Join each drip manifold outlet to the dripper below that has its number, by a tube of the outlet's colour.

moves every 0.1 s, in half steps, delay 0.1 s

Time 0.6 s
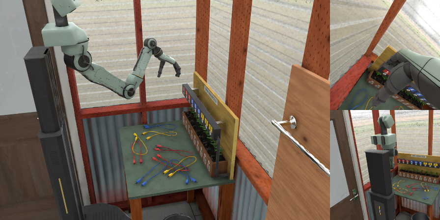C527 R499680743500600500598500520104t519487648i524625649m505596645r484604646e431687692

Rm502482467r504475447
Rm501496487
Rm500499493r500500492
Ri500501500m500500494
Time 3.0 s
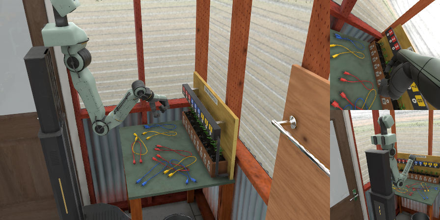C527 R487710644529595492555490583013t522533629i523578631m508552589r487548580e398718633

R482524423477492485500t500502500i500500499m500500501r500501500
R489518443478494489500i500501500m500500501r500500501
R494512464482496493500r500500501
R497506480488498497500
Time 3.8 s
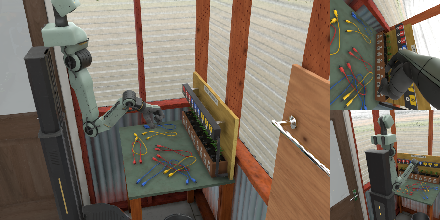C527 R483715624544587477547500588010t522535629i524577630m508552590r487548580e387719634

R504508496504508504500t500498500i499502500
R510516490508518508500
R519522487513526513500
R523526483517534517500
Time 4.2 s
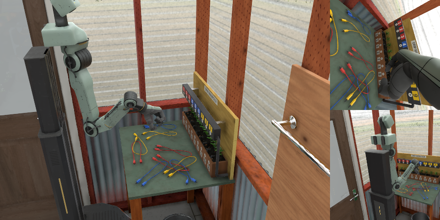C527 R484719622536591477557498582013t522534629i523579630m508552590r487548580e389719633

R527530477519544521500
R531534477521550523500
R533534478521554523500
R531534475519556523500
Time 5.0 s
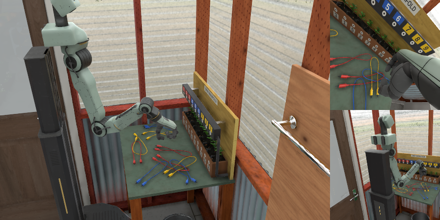C527 R496733612491600496598510515013t522533629i523579630m508552590r487548580e402717629

R531526477507560512500
R531526477505560512500
R529528477504562510500
R527530477502562508500
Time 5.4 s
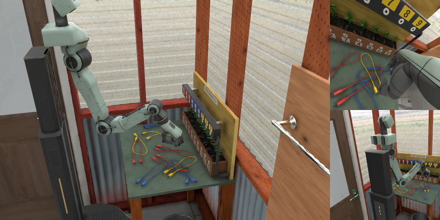C527 R503740608482598509593520469013t522533629i523579630m508552590r487548580e409715629

R525532477498562504500
R525534475496562502500
R523538475494562500500
R523540475490562498500
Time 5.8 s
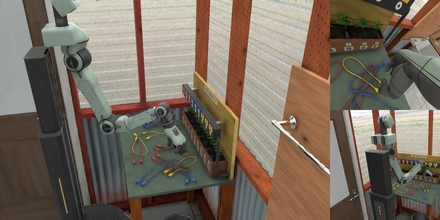C527 R508747603485598515568521429013t522533629i523579630m508552590r487548580e414713630

R523542473488562493500
R525546475486560491500
R527548475485560487500
R529546473485558483500
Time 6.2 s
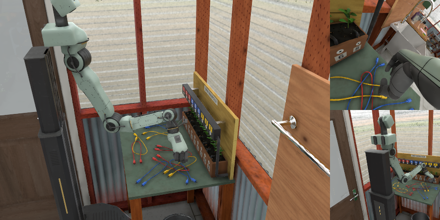C527 R514756597495599512534513407013t522533629i523579630m508552590r487548580e417712631

R531546473485556481500
R535542478485556477500
R537538478487554475500
R535532480489552475500
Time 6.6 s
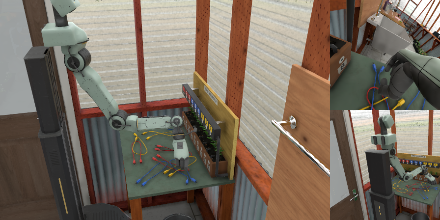C527 R523767590515599497487499401013t522533629i523579630m508552590r487548580e428706632

R533524482493546476500
R527516483495538478500
R519512489495528484500
R512510493496520490500
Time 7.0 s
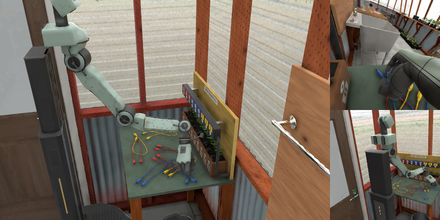C527 R529771587528595487460499408013t522533629i523579630m508552590r487548580e437701632

R506510496500512494500
R504506498
R500504500
hold
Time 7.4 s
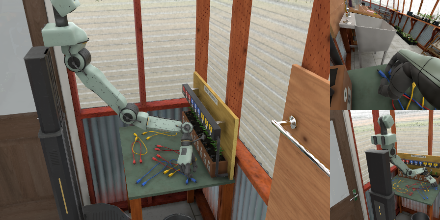C527 R531773586530594484454500411013t522533629i523579630m508552590r487548580e441697632

hold
hold
R498508490
R499514480
R499520476
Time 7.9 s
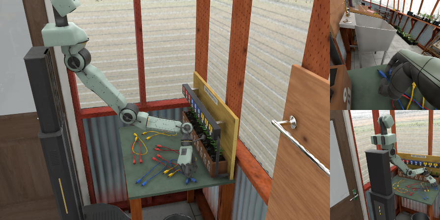C527 R530773585530594484454500411013t522533629i523579630m508552590r487548580e442697631

R499524480
R499526488
R500524494
R500516498
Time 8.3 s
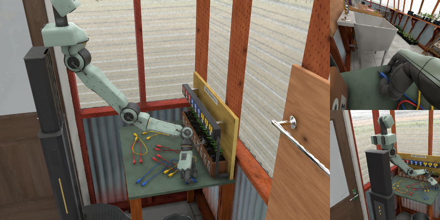C527 R530779581530594485454500411013t522533629i523579630m508552590r487548580e444695629

R498510500
R498508500
hold
hold
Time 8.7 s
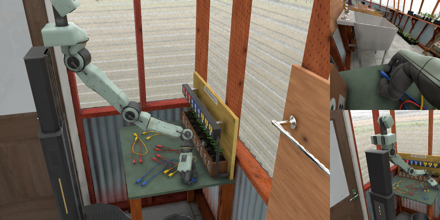C527 R530781581530594484454500411013t522533629i523579630m508552590r487548580e446693629

hold
R500502500t500502500i500498500
R498498500t500505500i501495500
hold
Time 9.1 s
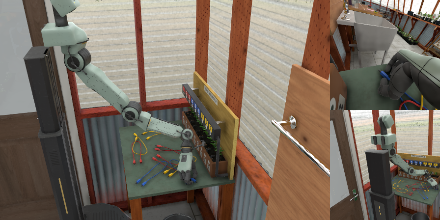C527 R530781581530594484454500411012t522534629i523578631m508552590r487548580e446694629

R500498500i501495500
R500498502i500495500
R500498500t500501500i500495500
R500498500t500502500i500495500
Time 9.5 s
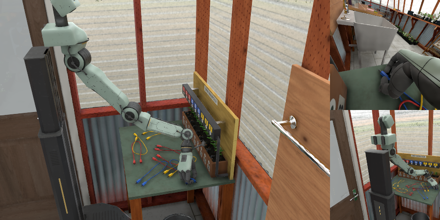C527 R530780581530594485454500411004t522539629i524572631m508552590r487548580e445694629

R500498500t500503500i501495500
Rt500504500i501495500
R500498500t501503498i501496498m500500499r500500499
R500496500t502512493i502489492m500500497r500500497
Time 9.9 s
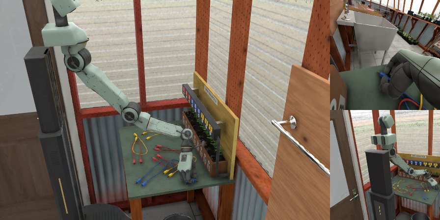C527 R530780581530594485454500411000t522541629i525567632m508552590r487548580e445694629

R500494500t503520489i504482487m500500496r500500496
R500490500t503522487i504481486m500500496r500500496
R500486500t502518490i503484489m500500496r500500497
R500480500t502514493i503487492m500500496r500500497
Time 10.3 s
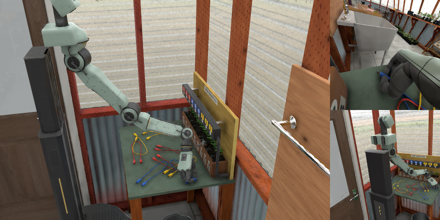C527 R530778581530594485454500411000t523541628i525567630m508553585r487548575e444695629

R500478500t501509495i501491494m500500496r500500497
R500486500t501509496i501492495m500500496r500501497
R500494500m500500496r500501497
hold
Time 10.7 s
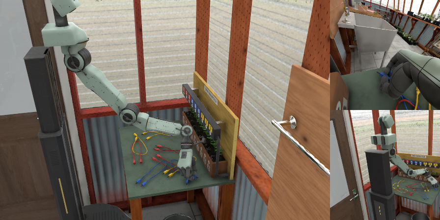C527 R530775581530594485454500411000t523541628i525567630m508553580r487549571e442697629

Rm500501497r500501497
hold
hold
Rr499502499
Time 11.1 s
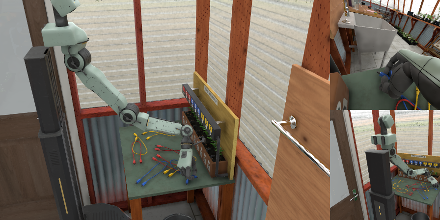C527 R530774581530594485454500411000t523541628i526567631m508554576r487550568e442697629

hold
hold
R500486500500496498500
R498472500500492496500
R496460502500488496500
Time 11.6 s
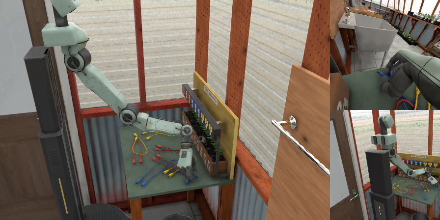C527 R531772581531594485456501410000t523541628i526567631m508554576r486552567e439699630

R494452506502484494500t501510495i501490494
R487450511504482494500
R477452521504482494500t502513494i502488493
R471454529504480494500t502515492i503486491
